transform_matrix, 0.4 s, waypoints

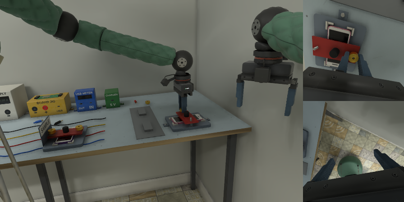R 700 -239 920, 0 0 -100, 0 -100 0, 110. L 814 100 806, 0 0 -100, 60 80 0, 25. Base. Camera 113 -374 1131, 69 65 -32, 67 -74 -6
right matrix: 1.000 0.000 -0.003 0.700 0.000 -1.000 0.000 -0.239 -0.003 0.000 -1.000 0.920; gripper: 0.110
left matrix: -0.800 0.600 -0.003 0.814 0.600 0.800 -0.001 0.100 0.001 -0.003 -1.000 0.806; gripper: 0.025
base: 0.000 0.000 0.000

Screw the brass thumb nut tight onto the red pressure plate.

right matrix: 1.000 -0.001 -0.001 0.701 -0.001 -1.000 0.000 -0.239 -0.001 0.000 -1.000 0.920
left matrix: -0.800 0.600 -0.003 0.814 0.600 0.800 -0.001 0.100 0.002 -0.002 -1.000 0.807; gripper: 0.040
